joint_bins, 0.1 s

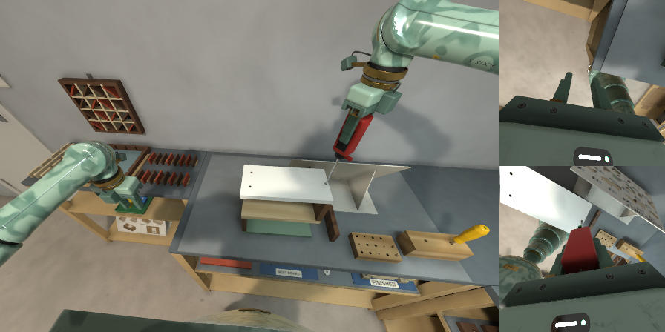R joints 111 39 -98 91 143 -115 49, 483 -212 478, 1 1 -100, 64 -77 0, 42. L joints 18 55 -17 106 102 -125 67, 386 404 237, 1 0 -100, 0 -100 0, 36. Torso joints 495. Base. Head 5 46. Camera 106 7 734, 70 6 -72, 8 -100 0

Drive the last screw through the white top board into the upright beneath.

127 128 128 128 126 129 127 74 128 128 128 128 128 128 128 83 128 128 128 128 128 128
